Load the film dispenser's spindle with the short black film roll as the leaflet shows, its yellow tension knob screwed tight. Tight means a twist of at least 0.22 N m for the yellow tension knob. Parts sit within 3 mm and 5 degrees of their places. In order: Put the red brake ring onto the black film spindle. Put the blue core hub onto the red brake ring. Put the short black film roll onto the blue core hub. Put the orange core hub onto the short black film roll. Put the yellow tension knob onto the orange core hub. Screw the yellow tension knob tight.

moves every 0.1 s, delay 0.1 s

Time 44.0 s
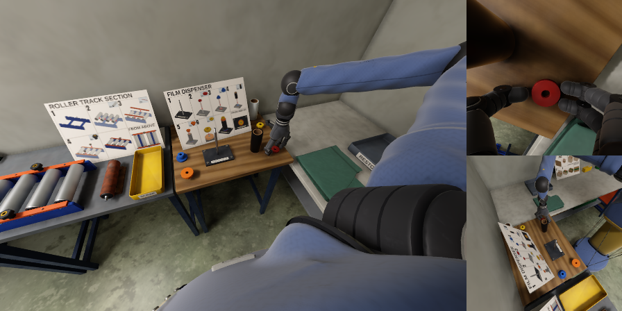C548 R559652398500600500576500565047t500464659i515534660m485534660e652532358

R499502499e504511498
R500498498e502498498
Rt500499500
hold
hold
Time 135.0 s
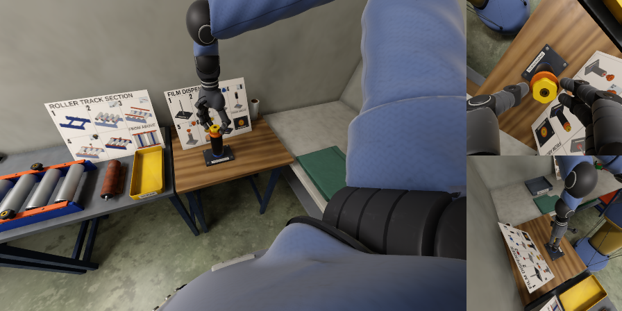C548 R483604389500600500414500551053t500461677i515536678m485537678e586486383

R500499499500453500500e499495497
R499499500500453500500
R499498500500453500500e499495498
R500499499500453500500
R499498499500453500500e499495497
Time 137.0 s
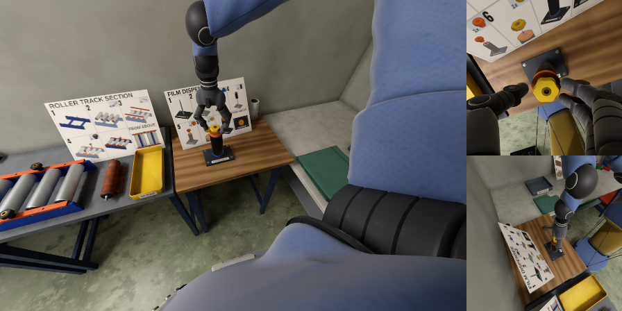C548 R482604389500600499600500496053t500461677i515537678m485537678e579470375

R500499497500451501500e497492495
R500499497500451500500
R499498498500451500500
R500498498500453500500
R501499498500459500500e509516509
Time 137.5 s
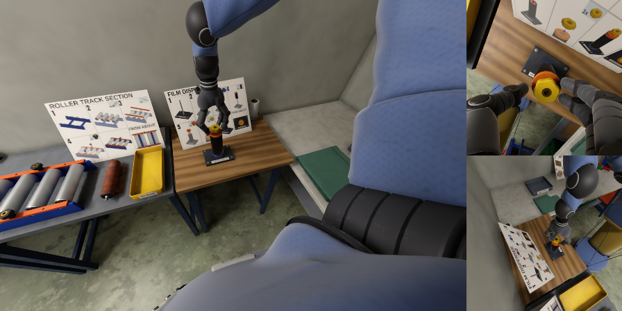C548 R482604388500600500564500577053t500461677i515537678m485537678e577465372

R500499498500470500500e514528516
R501500499500485500500
R500499499500495500500
hold
hold
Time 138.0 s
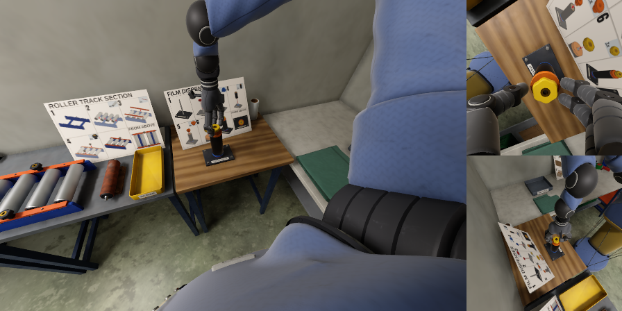C548 R482604388500600500523500597053t500461677i515537678m485537678e580471375

hold
hold
hold
R500499499
hold
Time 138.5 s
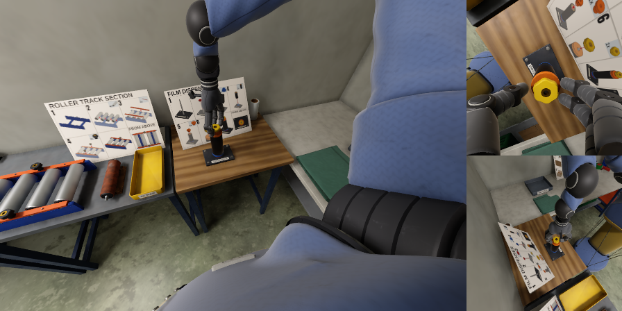C548 R482604388500600500524500597053t500461677i515537678m485537678e581471375

hold
Rt500503500i500498500m500497500e503508505
R499499499500501500500t500512500i500489500m500489500e505513508
Rt500503499i500498500m500498500e505514508
Rt500507498i500495499m500495499e505513507
Rt500505500i500495500m500494500
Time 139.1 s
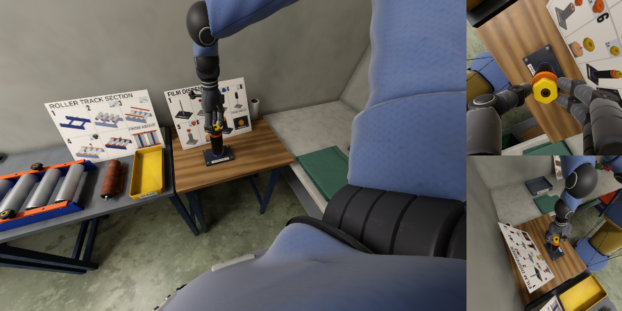C548 R482604389500600499524501597040t500469677i515531678m485531678e582474377

R500498498500503500500t500504500i500496500m500495500
R499498498500514500500t500498501i500496501m500501500
R499499498501526500500t500503499i500498500m500497499
R499499499501538499500t500508498i500495499m500492498
R499499499500546500500t500512496i500492497m500489497e502509504
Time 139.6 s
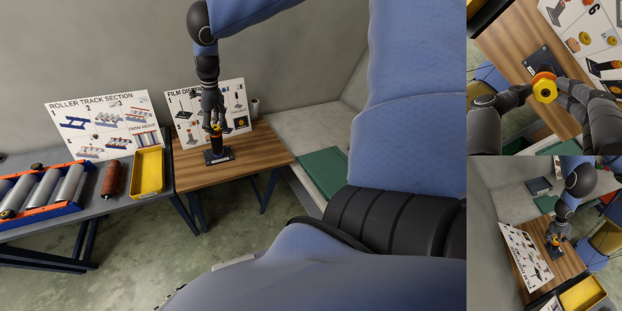C548 R482604389500600500543500590037t500470677i515528679m485530678e583477379

R499499499500549500500t500512496i500491497
R499498499500549500500i500491497m500489497
R499498499500549500500e503510505
R499498499500549500500
R499498498500549500500e503508503
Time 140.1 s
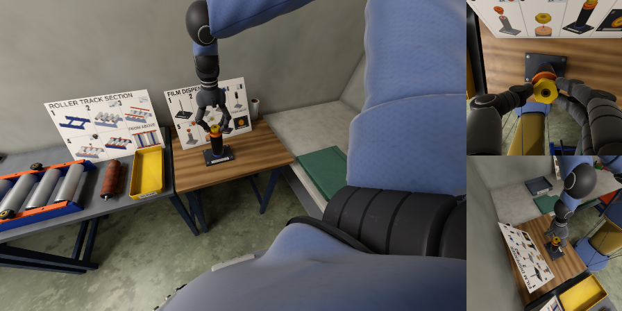C548 R482604389500600499597500523034t500472676i515527678m485529678e584481381

R499498498500549500500
R499498498501549500500e502507503
R499498498501547500500e500500500
R499498498500546500500
R499498498500547500500e502506502
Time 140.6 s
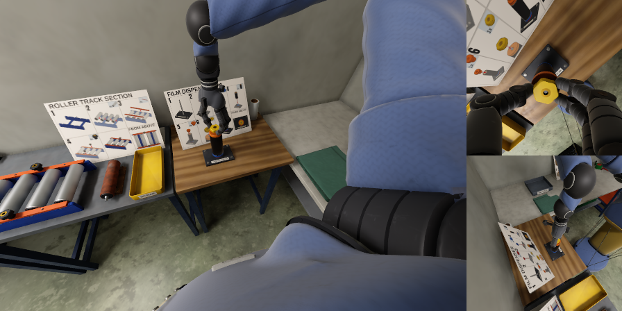C548 R482604389500600500578500438034t500472676i515528678m485529678e585484382

R499498498500548500500
R498498498500549500500e502507503
R499498498500549500500
R498498498500549500500
R498498498500549500500e503508503
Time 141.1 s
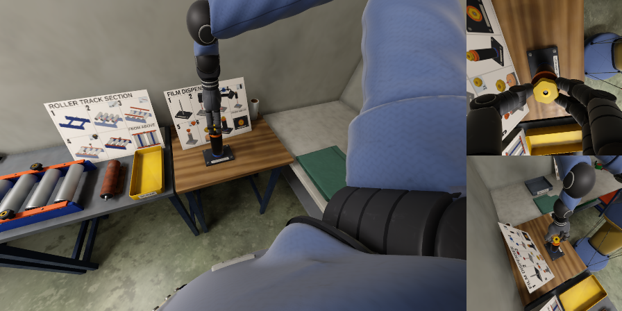C548 R483604389500600500500500400034t500471676i515527678m485529678e586486383

R498498498500549500500
R498498498500549500500e502507503
R498498498500549500500
R498498498501548500500e503508503
R498498499501547500500
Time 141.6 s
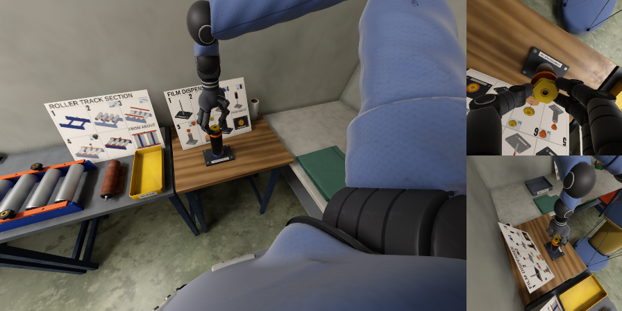C548 R483605389500600500421500439034t500471676i515527678m485528678e587490385

R498498499500547500500e503508503
R498498499500547500500
R498498499500547500500e503506502
R498498499500547500500
R498498498501547500500e503506502
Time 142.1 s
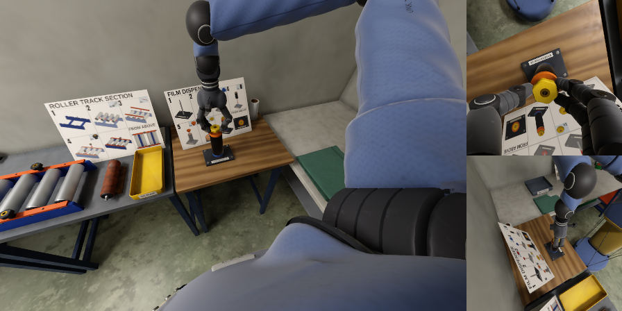C548 R483605389501600500402501522034t500471676i515527678m485528678e587493386

R499498498501546500500e502503501
R499498498500541500500e499486494
R499498499500533500500e498481492
R499498499501518500500
hold
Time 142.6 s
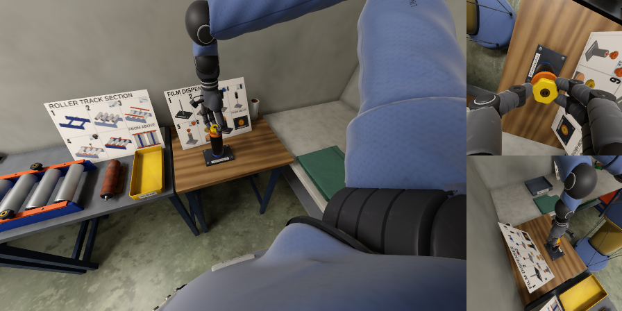C548 R483605388501600500446501584034t500471676i515527678m485528678e586489384

R500498499500501501500
hold
R499498499500500500500
Rt500509498i500495499m500494499
Rt500503500i500499500m500498500
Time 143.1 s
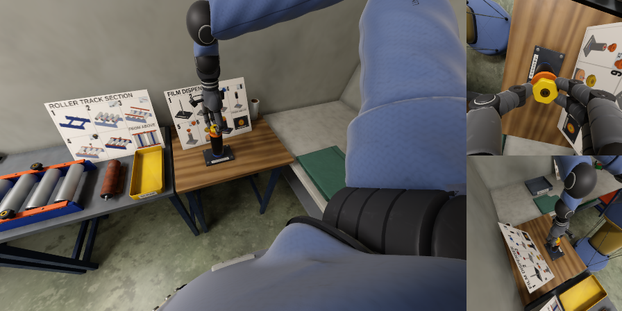C548 R483605388500600500451500587034t500471676i515527678m485528678e586489384

R499498498500499500500t500499500i500501500m500501500
Rt500498500i500502500m500502500
Rt500497500i500503500m500503500
Rt500496500i500505500m500505500
R500499498500496500500t500493500i500507500m500507500
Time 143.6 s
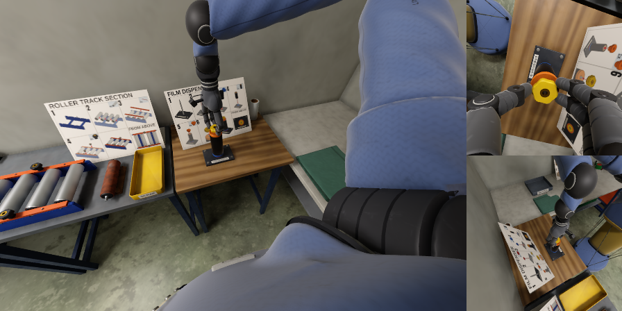C548 R483604388500600500450500587039t500468677i515529678m485530678e586489384

R500499499500485500500t500495500i500506500e501498499
R500499499500472500500i500504500
R500498499500462500500
R500499499500456500500e501496498
R500498499500454500500
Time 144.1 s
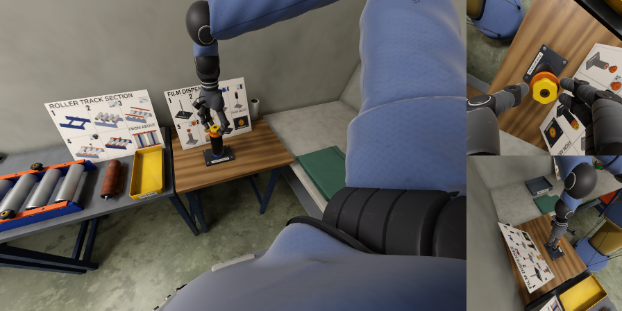C548 R483605388500600500422500562053t500462677i515536678m485537678e586488384

R500498499500453500500e500494497
R500499499500453500500
R499499500500453500500e500496498
R499498500500453500500
R499498499500452500500e500494497
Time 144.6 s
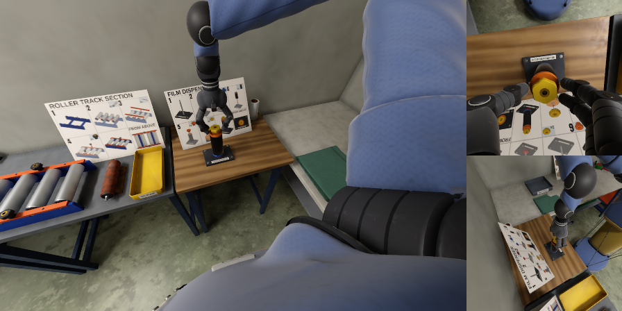C548 R483605389500600500402500480053t500462677i515537678m485537678e585484382

R499499499500451500500
R499498499500451500500e499494497
R499498499500451501500
R499498499500451501500e499494497
R499499499500451500500
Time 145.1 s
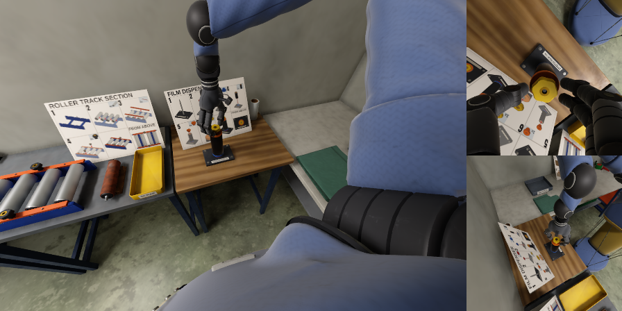C548 R483604389500600500455500410053t500462677i515537678m485537678e585480380

R498499499501450500500e496493497
R498499498500450500500
R498498498500451500500e498494497
R499498498500451500500
R500499498500451500500e498493496
